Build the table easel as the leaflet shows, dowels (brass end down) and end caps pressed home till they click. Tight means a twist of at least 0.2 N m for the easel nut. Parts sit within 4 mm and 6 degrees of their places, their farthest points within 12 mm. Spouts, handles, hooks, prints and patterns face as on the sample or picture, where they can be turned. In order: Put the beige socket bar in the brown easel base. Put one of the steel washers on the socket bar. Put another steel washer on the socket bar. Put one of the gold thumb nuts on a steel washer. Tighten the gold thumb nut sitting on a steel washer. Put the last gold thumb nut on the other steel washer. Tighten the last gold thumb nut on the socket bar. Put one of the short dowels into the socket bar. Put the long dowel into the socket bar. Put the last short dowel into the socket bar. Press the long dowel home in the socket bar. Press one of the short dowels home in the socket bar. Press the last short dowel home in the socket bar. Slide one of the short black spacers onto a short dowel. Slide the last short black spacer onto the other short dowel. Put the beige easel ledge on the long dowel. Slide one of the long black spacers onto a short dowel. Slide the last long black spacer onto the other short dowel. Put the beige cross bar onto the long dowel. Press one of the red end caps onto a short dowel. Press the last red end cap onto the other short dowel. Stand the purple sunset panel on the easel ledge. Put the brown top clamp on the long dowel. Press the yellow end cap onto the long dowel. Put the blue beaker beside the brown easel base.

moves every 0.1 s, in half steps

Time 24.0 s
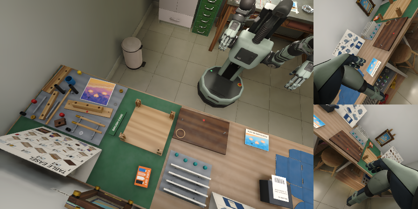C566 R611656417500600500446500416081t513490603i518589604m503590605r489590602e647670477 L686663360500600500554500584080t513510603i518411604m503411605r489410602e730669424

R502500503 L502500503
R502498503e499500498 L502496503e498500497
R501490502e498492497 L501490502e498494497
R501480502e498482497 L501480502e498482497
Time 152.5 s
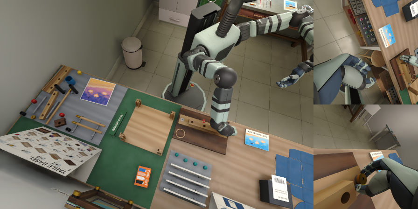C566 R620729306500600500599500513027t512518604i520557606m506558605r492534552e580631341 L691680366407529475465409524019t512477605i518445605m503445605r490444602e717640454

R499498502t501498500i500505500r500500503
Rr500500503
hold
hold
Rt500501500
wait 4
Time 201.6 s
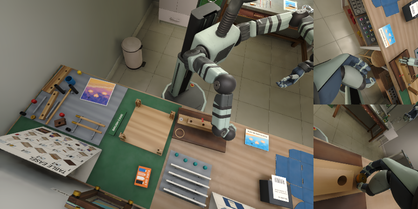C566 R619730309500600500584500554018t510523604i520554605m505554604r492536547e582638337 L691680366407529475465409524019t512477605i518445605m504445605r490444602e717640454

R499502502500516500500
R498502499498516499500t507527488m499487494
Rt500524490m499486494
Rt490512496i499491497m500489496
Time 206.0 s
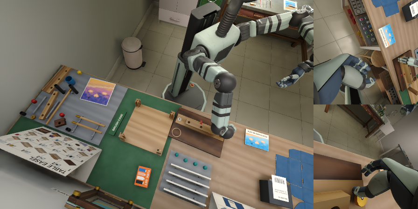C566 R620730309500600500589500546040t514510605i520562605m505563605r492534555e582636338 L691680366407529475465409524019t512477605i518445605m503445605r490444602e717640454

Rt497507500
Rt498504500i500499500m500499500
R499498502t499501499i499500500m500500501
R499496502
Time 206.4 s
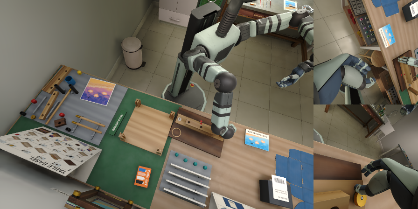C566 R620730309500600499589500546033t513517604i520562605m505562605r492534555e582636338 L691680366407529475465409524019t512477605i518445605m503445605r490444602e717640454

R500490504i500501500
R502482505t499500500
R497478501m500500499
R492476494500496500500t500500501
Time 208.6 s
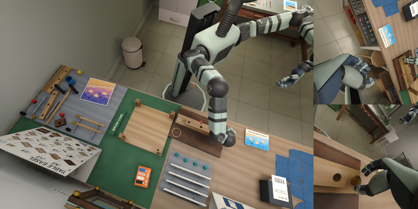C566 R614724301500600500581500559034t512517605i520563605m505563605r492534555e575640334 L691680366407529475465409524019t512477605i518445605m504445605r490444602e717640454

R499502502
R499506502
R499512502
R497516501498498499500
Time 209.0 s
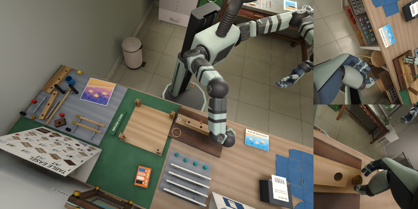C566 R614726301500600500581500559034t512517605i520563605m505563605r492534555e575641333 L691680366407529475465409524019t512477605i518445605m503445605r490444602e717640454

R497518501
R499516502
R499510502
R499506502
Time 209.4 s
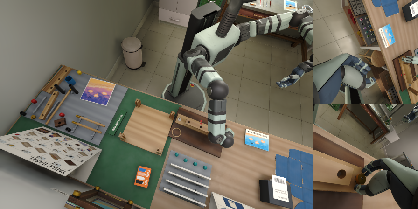C566 R614729301500600500580500560034t512517605i520563605m505563605r492534555e576643333 L691680366407529475465409524019t512477605i518445605m503445605r490444602e717640454

hold
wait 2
R500498504t500505499i500497500m500497500
R500498504500502500500t500506499i500496500m500496500
R501500503500510500500i500496500m500496500
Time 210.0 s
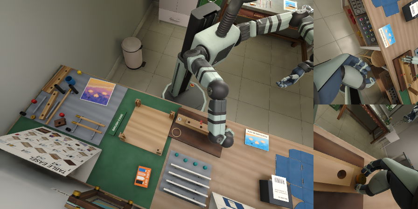C566 R614729301500600500581500559029t512519604i520561605m505560605r492534555e576643333 L691680366407529475465409524019t512477605i518445605m503445605r490444602e717640454

R499500502500516500500t500499500i500496500m500496500
R498500504500518500500i500496500m500496500
R498498504500518500500i500496500m500496500
R499498502500520500500i500496500m500496500
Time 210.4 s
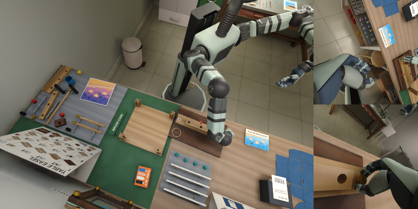C566 R614730301500600500587500549025t512518604i520556605m505556605r492534555e576641334 L691680366407529475465409524019t512477605i518445605m503445605r490444602e717640454

R499498502500520500500i500496500m500496500
R499500502500518500500i500496500m500496500
R497500501500518500500t501506499i499498499m500498499
R497498501500520500500t502515497i499495498m500495497r500500498
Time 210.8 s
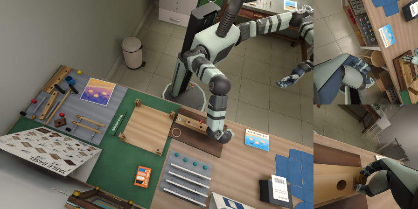C566 R614730301500600500593500536022t512519604i520553605m506553605r492534555e577638335 L691680366407529475465409524019t512477605i518445605m503445605r490444602e717640454

R497498501500518500500t502523494i498491497m499491496
R497498501500510500500t503524492i498489496m499488495r500500497
Rt503524491i498488495m499487494
Rt504525490i498487495m499486493r500500498
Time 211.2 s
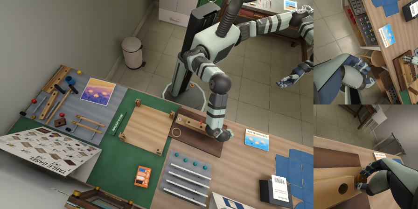C566 R614730301500600500596500528018t511522604i520553605m505554605r492534553e577636336 L691680366407529475465409524019t512477605i518445605m503445605r490444602e717640454

Rr500500498
R500498500498502499500r500500498
R500500500498508499500r500500498
R499500502500514500500
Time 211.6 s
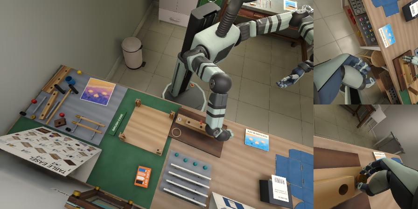C566 R614730301500600500597500525017t511523604i520553605m504553604r492534550e577636337 L691680366407529475465409524019t512477605i518445605m503445605r490444602e717640454

R499500502500518500500m501488495r500500498
R500500500500518500500
R500500500500518500500
R500500500500516500500m500487494r500501499
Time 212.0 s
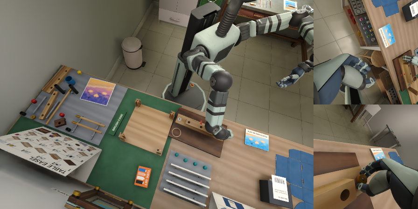C566 R614730301500600500599500512018t509523603i521552605m505553605r492534549e577633338 L691680366407529475465409524019t512477605i518445605m503445605r490444602e717640454

R500500500500512500500
hold
Rt508525490r499501499
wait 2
R499500502500504500500
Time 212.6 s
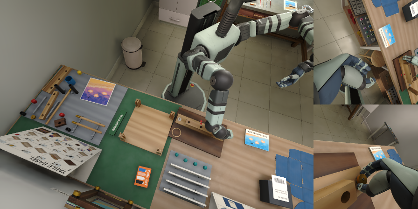C566 R614730301500600500600500509018t509522603i521552605m505553604r491536547e577633338 L691680366407529475465409524019t512477605i518445605m503445605r490444602e717640454

R499500502500510500500
R499500502500514500500
R498500499500514500500t509526490r500501500
R498500499500514500500
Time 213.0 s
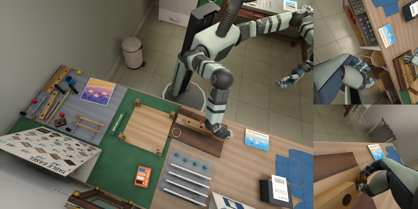C566 R614730301500600500600500501017t509523603i520552605m506553604r491536547e577631339 L691680366407529475465409524019t512477605i518445605m503445605r490444602e717640454

R499500502500512500500
Rt510526491i497487495m499488495
R498500504
R498500504500502500500
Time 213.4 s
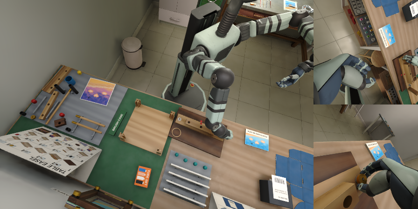C566 R614730301500600500600500496017t509523604i520552605m505552604r491537547e577630340 L691680366407529475465409524019t512477605i518445605m503445605r490444602e717640454

hold
Rt511526490i498486495
R499500502500500500500t512525490i498487495m499489495
R499500502500494500500t512523491
R498500504500488500500t512522492i498488496m499490496
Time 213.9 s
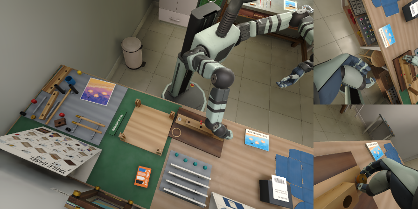C566 R614730301500600500600500497017t510523604i520553605m505552604r491537547e577631340 L691680366407529475465409524019t512477605i518445605m503445605r490444602e717640454

R498500504500482500500m500491496
R498498504500478500500t511521493
R500498504500478500500m500492497
R502498505500480500500
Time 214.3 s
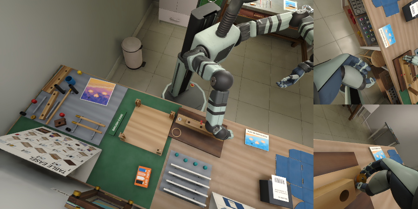C566 R614730301500600500599500512018t513522604i520553605m504551604r491537547e577633338 L691680366407529475465409524019t512477605i518445605m503445605r490444602e717640454

R506498507500486500500t507520493m500493497
R509498509500492500500
R513498510501494498500i498488496m501495498
R516498509501496498500t505522493
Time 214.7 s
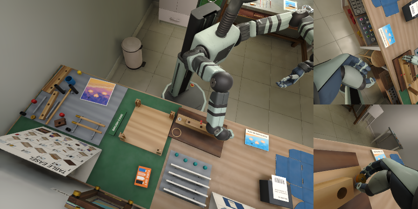C566 R615730301500600500598500519018t514520604i519552605m505550604r491537547e577634338 L690680366408529475465409524019t512477605i518445605m503445605r490444602e717640454

R516498507500496500500i499490496m500496498
R518498508500496500500
R518498508499496497500
R518498508499496497500t503523493m500498499
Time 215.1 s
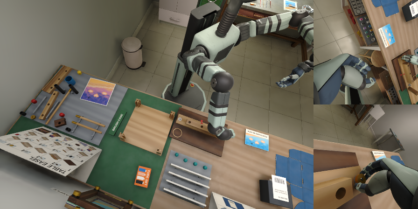C566 R617730302499600500598501522018t515519604i520551604m505548603r491537547e579635338 L690680366408529475465409524019t512477605i518445605m504445605r490444602e717640454

R521498507499496497500
R521498507501496498500
R523498508501496498500i498492497m500499500
R497498501500500500500t502524492
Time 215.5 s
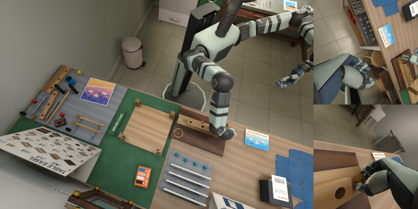C566 R619730303499600500597501524018t515519605i520551604m505548603r491537547e580635338 L690680366408529475465409524019t512477605i518445605m503445605r490444602e717640454

R494498499
Ri498490496
Rt501520493i498487495m500496498
hold
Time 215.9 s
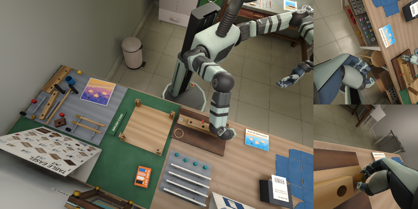C566 R618730303499600500597501524017t514522604i519554605m505550604r491537547e579635338 L691680366407529475465409524019t512477605i518445605m504445605r490444602e717640454

Rt501519494i499487496
R500498500498498499500t500513497i499490498m500499500r500500499
R502498501
R504498502500498500500i498490497
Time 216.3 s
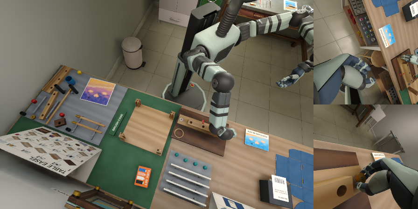C566 R619730302500600500597500525018t514521604i520554606m505551604r491537546e579635338 L691680366407529475465409524019t512477605i518445605m504445605r490444602e717640454

R507500503500498500500t499513496
R509500504t499515495
R509498504500498500500t499518494i499490496m500498499
R512498503501496498500t500521493
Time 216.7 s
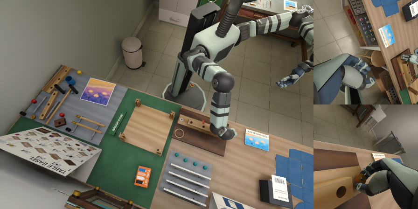C566 R619730303499600500597501525018t513520604i519553605m505550604r491536546e580635338 L691680366408529475465409524019t512477605i518445605m503445605r490444602e717640454

R514498504t500522493i499490496m500497499
R514498504
R514498504498498499500
R514498504
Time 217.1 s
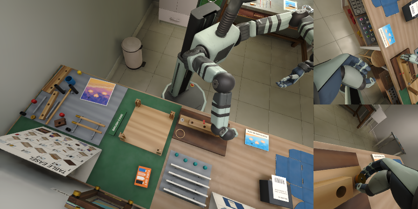C566 R621730303500600500596500527018t513520604i519552604m505549604r491536546e581636338 L690680366408529475465409524019t512477605i518445605m504445605r490444602e717640454

R514498504
R511498505501498498500
R507498503
hold
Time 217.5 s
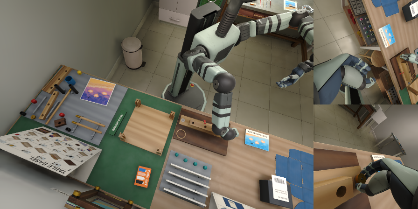C566 R622730303500600500596500528018t513521604i519553604m505549604r491536546e581636338 L691680366408529475465409524019t512477605i518445605m503445605r490444602e717640454

hold
Rt499522493i499490497
hold
hold
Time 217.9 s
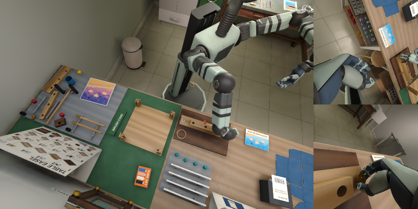C566 R623730303500600500596500528018t513522604i520554605m505550604r491536546e581636338 L691680366408529475465409524019t512477605i518445605m504445605r490444602e717640454

hold
Rt498518494
Rt499508498i499495499m500499500
Rt500499500i499500500m500499500
Ri500501500m500501500
Rt500499500
Ri500501500m500502500
Rt500499500i500502500m500502500
Rt500495500i500506500m500508500r500499501
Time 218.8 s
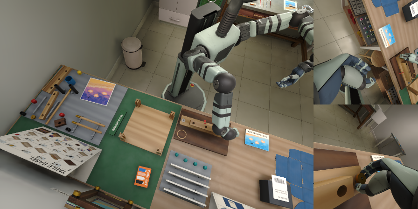C566 R623730303500600500596500528022t513519604i520556605m505553605r491536546e581636338 L691680366407529475465409524019t512477605i518445605m503445605r490444602e717640454

Rt500494500i500506500m500509500r500498505
Rt500497500r501498506
Rr501499507
Rt500501500
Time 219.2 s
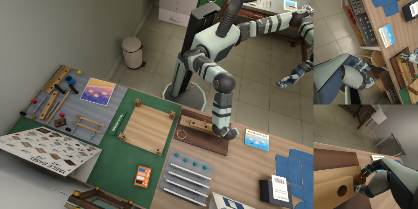C566 R623730303500600500596500528034t513515604i520562605m505561605r492534552e581636338 L691680366407529475465409524019t512477605i518445605m504445605r490444602e717640454

Rt500501500m501501500r500500503
R497498503498494499500
R496496505498486499500
R496498505498476499500
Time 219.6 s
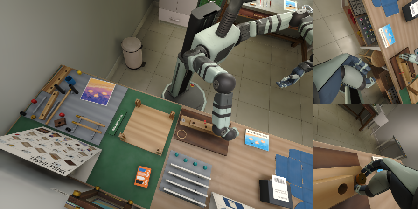C566 R622729304501600499594500535034t513516604i520562605m506562605r492534555e581636337 L691680366407529475465409524019t512477605i518445605m503445605r490444602e717640454

R497498503500468500500
R497500501500462500500
R499498502500462500500
R499498502500462500500
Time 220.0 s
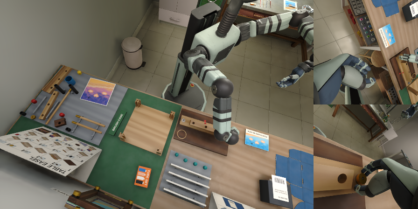C566 R622729304501600499581500558034t513516604i520562605m506562605r492534555e581642335 L691680366407529475465409524019t512477605i518445605m503445605r490444602e717640454

R499498502500462500500
R498500504500462500500
R498500504500462500500
R499500502500462500500
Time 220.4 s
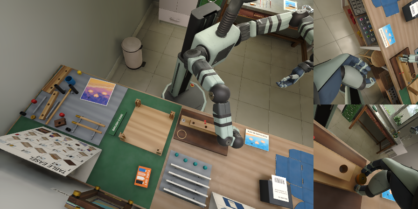C566 R622729304501600500562500579034t513516604i520562605m506562605r492534555e580649332 L691680366407529475465409524019t512477605i518445605m504445605r490444602e717640454

R499498502500462500500
R498498504500462500500
R498498504500462500500
R497500503500464500500
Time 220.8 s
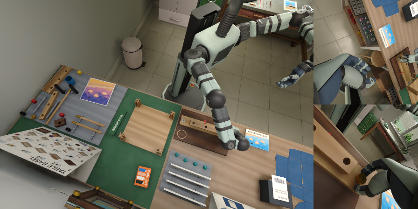C566 R623729304501600500538500593034t513516604i520562605m506562605r492534555e579659329 L691680366407529475465409524019t512477605i518445605m503445605r490444602e717640454

R497500503500466500500
R498498504500474500500
R500498504500480500500
hold
